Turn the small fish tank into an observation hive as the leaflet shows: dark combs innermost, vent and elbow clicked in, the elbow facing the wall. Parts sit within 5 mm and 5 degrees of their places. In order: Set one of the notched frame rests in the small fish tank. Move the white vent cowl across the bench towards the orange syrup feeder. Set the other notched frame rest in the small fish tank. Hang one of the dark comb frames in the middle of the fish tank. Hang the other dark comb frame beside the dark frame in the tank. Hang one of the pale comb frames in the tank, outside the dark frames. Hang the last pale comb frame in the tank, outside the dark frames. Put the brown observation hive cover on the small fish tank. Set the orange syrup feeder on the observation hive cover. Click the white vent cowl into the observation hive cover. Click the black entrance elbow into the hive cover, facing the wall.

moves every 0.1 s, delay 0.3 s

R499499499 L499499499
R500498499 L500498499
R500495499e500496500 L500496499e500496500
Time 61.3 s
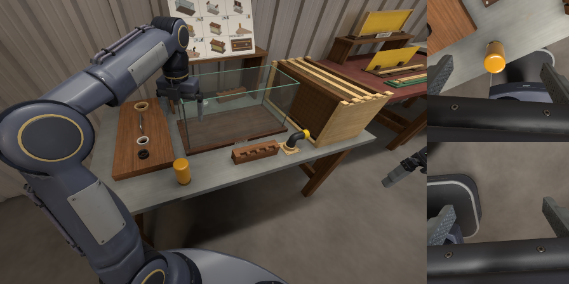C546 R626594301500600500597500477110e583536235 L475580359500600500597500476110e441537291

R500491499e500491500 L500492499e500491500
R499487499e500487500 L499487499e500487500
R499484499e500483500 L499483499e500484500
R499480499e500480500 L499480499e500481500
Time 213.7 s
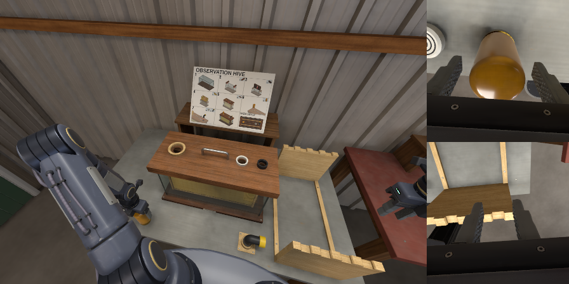C546 R631624296500600500597500476036e587538237 L411703328500600500597500477078e408568313

L500500500500500500490
L500500499501500500490
L500500499501500500490
hold
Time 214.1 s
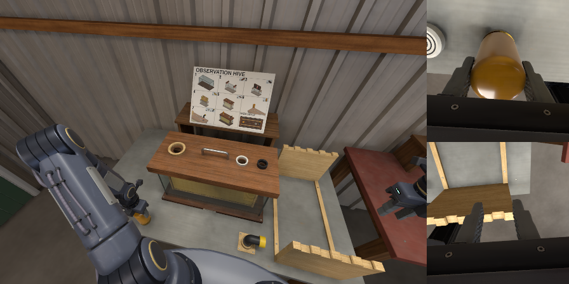C546 R631624296500600500597500476036e587538238 L411703328500600499597500476057e408568313

hold
hold
hold
hold
L500488500
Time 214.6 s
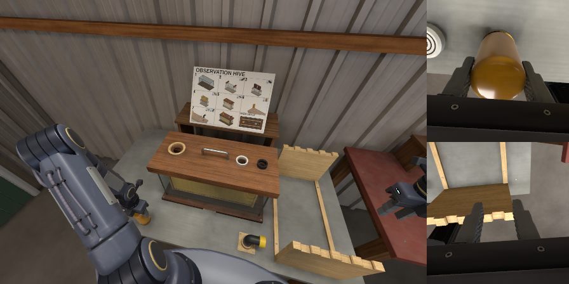C546 R631624297500600500597500476036e587538238 L411703328500600500597500476057e408568313

L500477500e495483478
L500469500
L500464500500502500500
L503457502500507500500
L506451504500511500500
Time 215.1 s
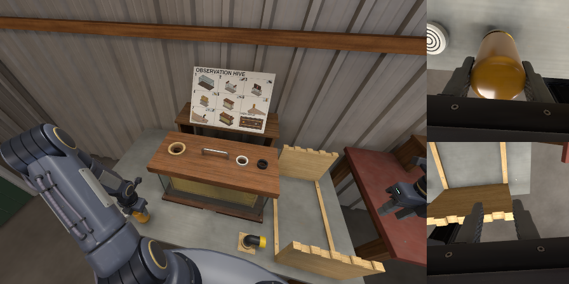C546 R631624296500600500597500476036e587538237 L411695328500600500597500477057e407562305

L508447506500514500500
L510446507499517500500
L511449508499518500500
L511451509500518500500
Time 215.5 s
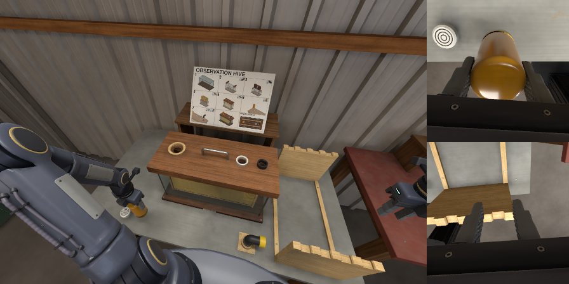C546 R631624296500600500597500476036e587538237 L413675330500600500593500463057e411549290

L511453508500518500500
L512455508499519500500
L513455510499519500500
L514456510499518500500
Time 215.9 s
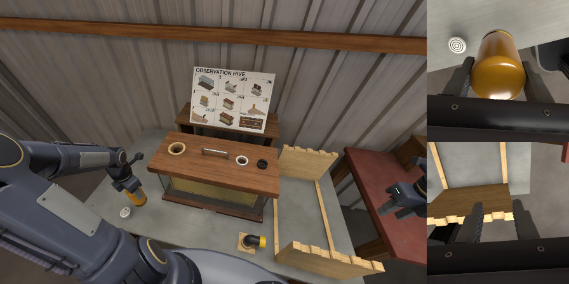C546 R631624297500600500597500476036e587538238 L418654334499600499579500439057e419541278

L515457511499518500500
L517458513499519500500
L518462516500518500500
L519465520500518499500
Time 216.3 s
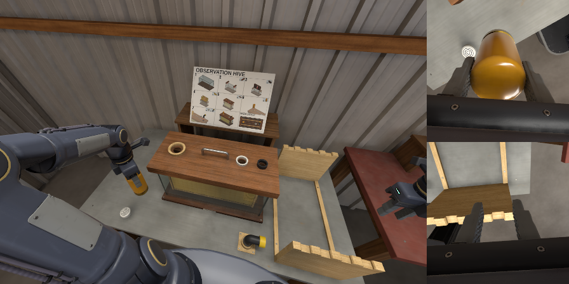C546 R631624297500600500597500476036e587538238 L424635338499600497559498419057e425537272

L522469526500519499500
L524475531501518499500
L526480535502518500500
L527483536501518500500e489516537
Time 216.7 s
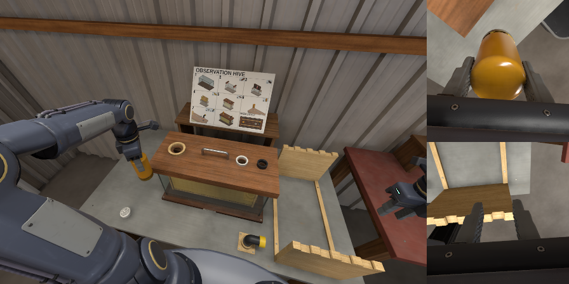C545 R631624297500600500597500476036e587538238 L433620347499600497534497406057e424538275

L528485538501519499500
L528487539501519499500
L530487540501519499500
L529489538501517500500
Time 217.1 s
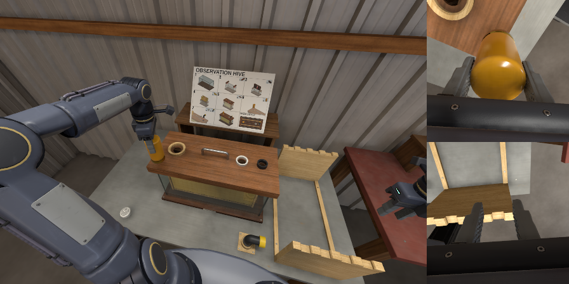C546 R631624296500600500597500476036e587538237 L444613363499600498507498400057e420544291

L524491530501514500500
L518493522501511500500
L509495511
hold
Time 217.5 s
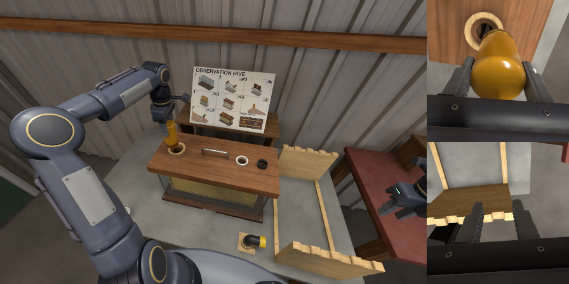C546 R631624296500600500597500476036e587538237 L456609379499600499481499402057e424553308

L499498499501500499500
hold
hold
L496508500
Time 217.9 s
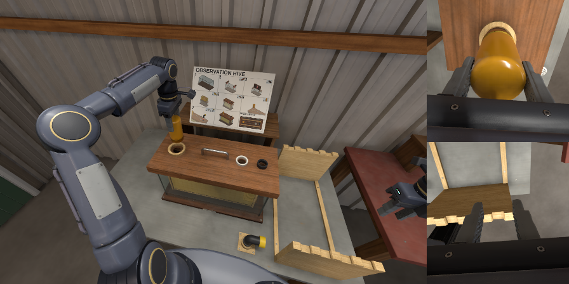C546 R631624296500600500597500476036e587538237 L459608382499600500477500403057e425554312

L492519500
L491525500
L492524500
L495522499
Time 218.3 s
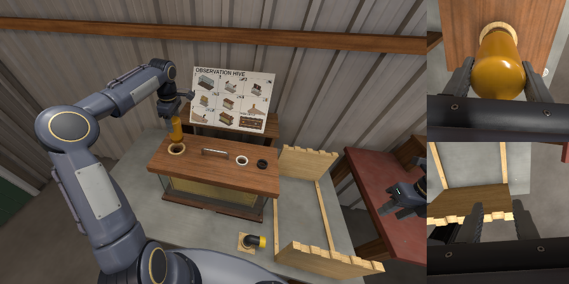C546 R631624296500600500597500476036e587538237 L457612383500600500477500403057e424555312

L498518499
L500514499
L501510499
L500509498
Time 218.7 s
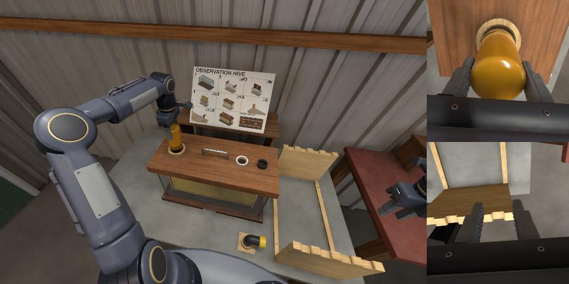C546 R631624296500600500597500476036e587538237 L455622383500600500477500403057e422556312

L500508498
L499504499
L500501499
hold
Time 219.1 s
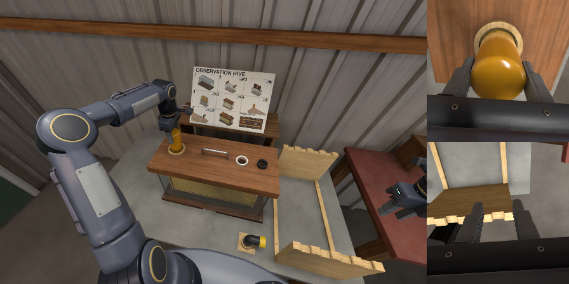C546 R631624296500600500597500476036e587538237 L455627383500600500477500403057e421557313

hold
L500499499500500500527
hold
hold
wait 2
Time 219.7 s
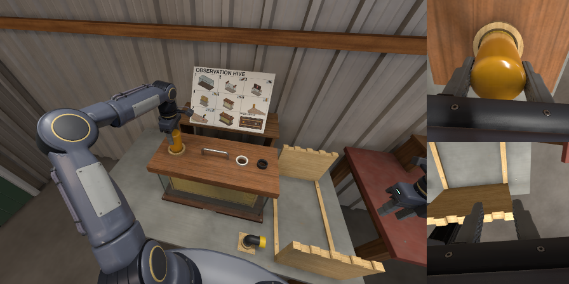C546 R631624296500600500597500476036e587538237 L455628383500600500477500403057e421558313

L499500499
hold
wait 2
L500486499e499500500
L500473499
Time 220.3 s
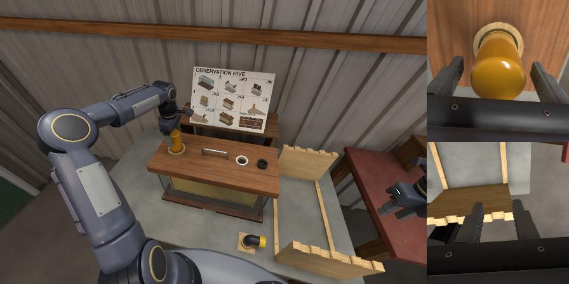C546 R631624296500600500597500476036e587538237 L455628383500600500477500403084e421558313

L498465498
L495465495500501500500
L483471488500503500500
L469480480500505500500
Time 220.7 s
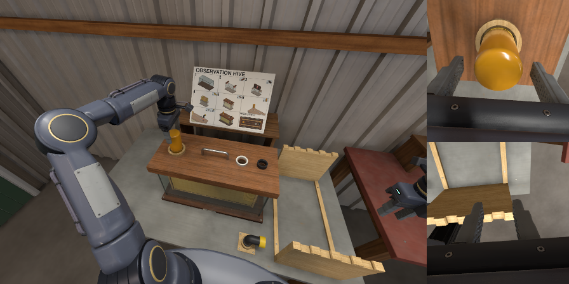C546 R631624296500600500597500476036e587538237 L455619383500600500477500403084e422556312

L458495474500505500500
L457510473500506500500
L459522473500506500500
L463528475500506500500
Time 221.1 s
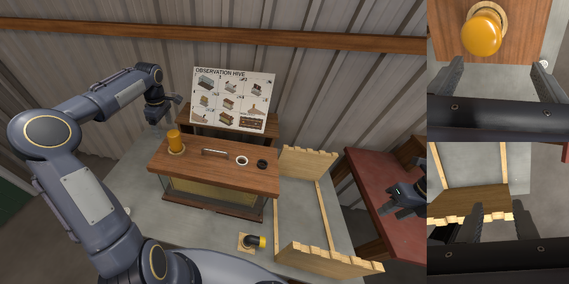C546 R631624296500600500597500476036e587538237 L444611376500600501471500404084e418551301

L466532476500506500500
L466535476499506500500
L468537477499506501500
L470537479500506500500
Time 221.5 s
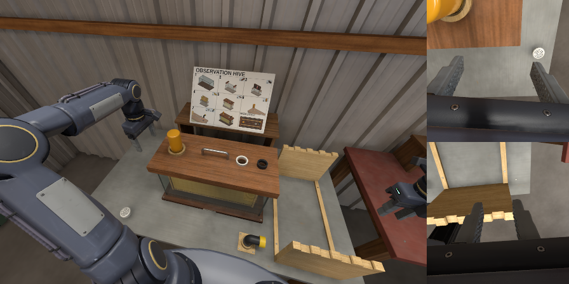C546 R631624296500600500597500476036e587538237 L427622365500600501462501407084e414547289

L470540479500506500500
L471541480500505500497e487508496
L473542481500506500497e484511499
L474541481500506500497
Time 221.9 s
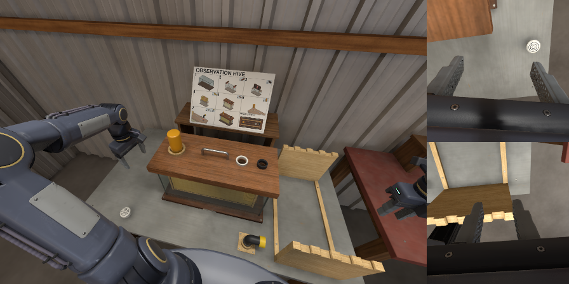C546 R631624297500600500597500476036e587538238 L414639357500600500454500411084e411547285

L475542482500506501500
L476543483500506500500
L477545483500506500500
L477545483500506500500
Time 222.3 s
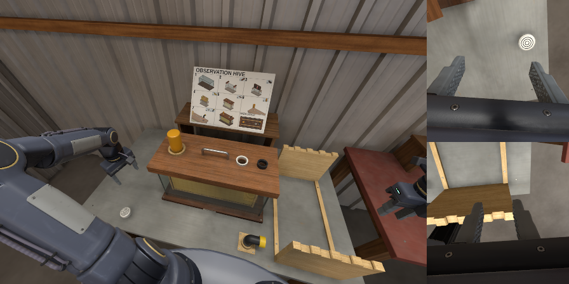C546 R631624297500600500597500476036e587538238 L403658349500600500446500416081e404552286

L478546484501506500500
L479546485501506500500
L479546485500506501500
L481543486500506501500
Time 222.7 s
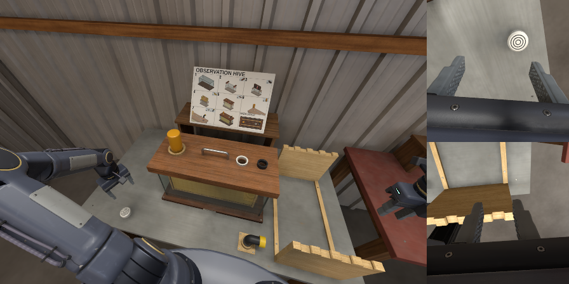C546 R631624297500600500597500476036e588538238 L393677342500600500439500421081e396562289

L485535489500505500500e483526501
L489525492501504500500
L495514495
hold
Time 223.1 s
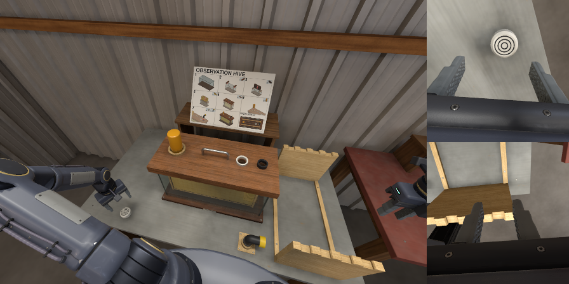C546 R631624297500600500597500476036e588538238 L385696337500600499432500426081e388574291

hold
hold
L500508499
L500518499
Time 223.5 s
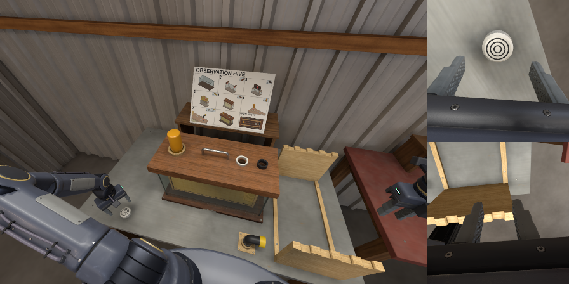C546 R631624297500600500597500476036e588538238 L384700336500600500431500428081e386577291

L500523500
L501522500
L500522499
L501521499
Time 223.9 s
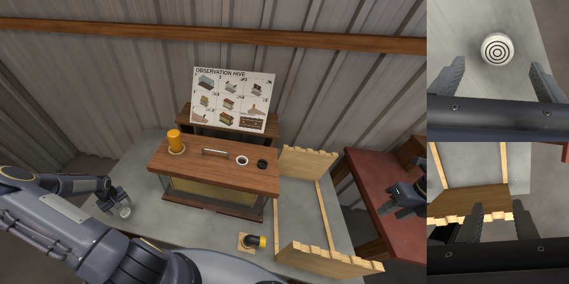C546 R631624297500600500597500476036e588538238 L384706336500600500431500428081e385582293

L500519499
L500516499
L500509499
L500503499
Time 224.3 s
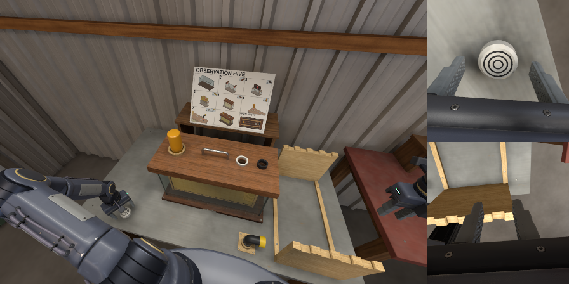C546 R631624297500600500597500476036e588538238 L384716336500600500431500428081e383589297

hold
L500499499500500500460
L500499499500500500460
L500499499500500500460
hold
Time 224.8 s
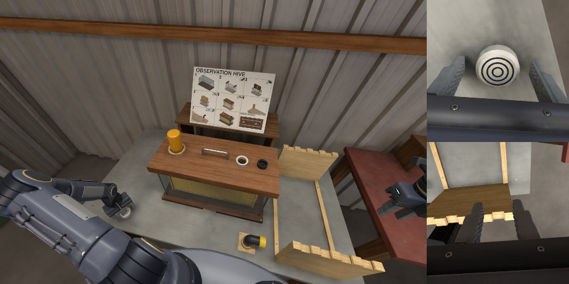C546 R631624297500600500597500476036e588538238 L384718336500600500431500427081e383591298

L501499499500500500460
L501499500500500500460
L500499500500500500490
L500499499500500500490
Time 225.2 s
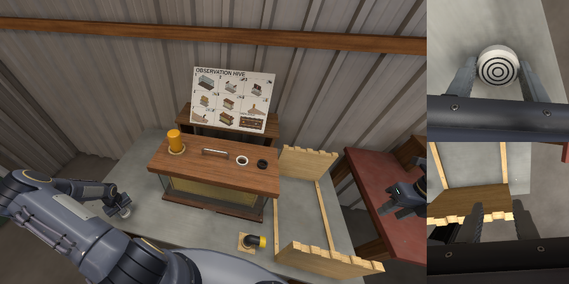C546 R631624297500600500597500476036e588538238 L384718336500600500431500427050e383591298

L500499499500500500490
hold
hold
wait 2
L500488499
